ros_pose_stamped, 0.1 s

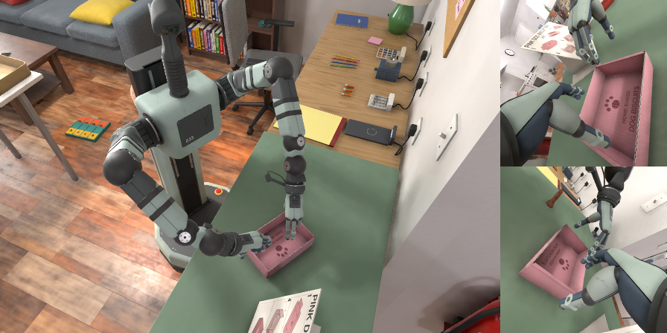R 570 -124 108, 10 15 -98, 27 95 17, 71, tips 13 -3 105, 20 81 106, 5 81 105, -8 34 56. L 578 22 100, 6 -6 -100, -74 67 -9, 81, tips 13 10 104, 20 -89 104, 5 -89 105, -8 -34 55. Base. Camera 910 -441 1043, -49 43 -76, 67 74 0
right_pose: {position: {x: 0.5697, y: -0.1244, z: 0.1084}, orientation: {x: 0.139, y: 0.986, z: 0.080, w: 0.038}}
right_gripper: {position: 0.0713}
right_thumb: {thumb_x: 0.0127, thumb_y: -0.0032, thumb_z: 0.1046}
right_index: {index_x: 0.0200, index_y: 0.0805, index_z: 0.1055}
right_middle: {middle_x: 0.0050, middle_y: 0.0809, middle_z: 0.1053}
right_ring: {ring_x: -0.0081, ring_y: 0.0338, ring_z: 0.0556}
left_pose: {position: {x: 0.5775, y: 0.0222, z: 0.1004}, orientation: {x: -0.405, y: 0.913, z: -0.042, w: 0.017}}
left_gripper: {position: 0.0806}
left_thumb: {thumb_x: 0.0132, thumb_y: 0.0095, thumb_z: 0.1035}
left_index: {index_x: 0.0202, index_y: -0.0889, index_z: 0.1040}
left_middle: {middle_x: 0.0052, middle_y: -0.0887, middle_z: 0.1051}
left_ring: {ring_x: -0.0081, ring_y: -0.0341, ring_z: 0.0555}
base: {forward: 0.0000, left: 0.0000, turn_left: 0.000}

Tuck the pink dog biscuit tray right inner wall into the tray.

right_pose: {position: {x: 0.5692, y: -0.1252, z: 0.1178}, orientation: {x: 0.186, y: 0.972, z: 0.134, w: 0.062}}
right_gripper: {position: 0.0806}
right_thumb: {thumb_x: 0.0127, thumb_y: -0.0107, thumb_z: 0.1037}
right_index: {index_x: 0.0200, index_y: 0.0865, index_z: 0.1055}
right_middle: {middle_x: 0.0050, middle_y: 0.0899, middle_z: 0.1053}
right_ring: {ring_x: -0.0081, ring_y: 0.0338, ring_z: 0.0557}
left_pose: {position: {x: 0.5782, y: 0.0358, z: 0.1159}, orientation: {x: -0.391, y: 0.913, z: -0.112, w: 0.040}}
left_thumb: {thumb_x: 0.0124, thumb_y: 0.0106, thumb_z: 0.1026}
left_index: {index_x: 0.0200, index_y: -0.0887, index_z: 0.1041}
left_middle: {middle_x: 0.0052, middle_y: -0.0897, middle_z: 0.1051}
left_ring: {ring_x: -0.0081, ring_y: -0.0341, ring_z: 0.0556}
